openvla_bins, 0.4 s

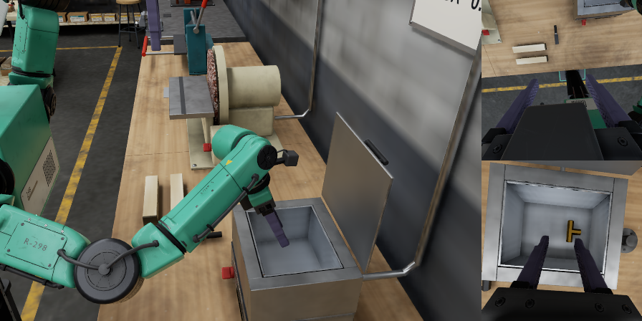R 81 146 851, 39 75 53, 16 51 -85, 43. L -170 -246 835, 0 86 52, 15 51 -85, 80. Camera 792, 0 -86 -52

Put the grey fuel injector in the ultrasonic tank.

82 94 172 130 135 116 138 128 128 128 128 128 128 255
